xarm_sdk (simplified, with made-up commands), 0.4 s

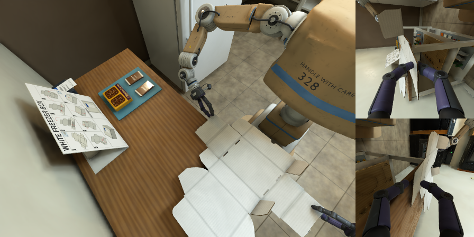R 326 -292 846, 19 90 -40, 3 40 92, 24, tips 0 -21 146, 0 20 147. L 344 262 835, 15 -94 -30, -6 30 -95, 0, tips 0 7 146, 0 -8 146. Base. Camera 667 -76 1574, -25 -38 -89, -73 67 -8
right.set_servo_cartesian([325.6, -291.7, 846.4, 113.4, 2.6, 169.3])
right.set_gripper_position(162)
right.move_thumb(0.0, -20.8, 146.3)
right.move_index(0.0, 19.8, 146.5)
left.set_servo_cartesian([343.8, 261.8, 835.3, -107.6, -0.8, -170.9])
left.set_gripper_position(0)
left.move_thumb(0.0, 6.8, 145.8)
left.move_index(0.0, -7.9, 146.4)
base.move(0.0, 0.0, 0.0)

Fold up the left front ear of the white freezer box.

right.set_servo_cartesian([323.5, -302.3, 875.3, 119.3, 3.0, 170.2])
right.set_gripper_position(712)
right.move_thumb(0.0, -62.7, 146.6)
right.move_index(0.0, 63.6, 146.9)
left.set_servo_cartesian([343.8, 261.6, 835.4, -107.7, -0.8, -170.9])
left.move_thumb(0.0, -3.1, 141.2)
left.move_index(0.0, 8.7, 137.7)
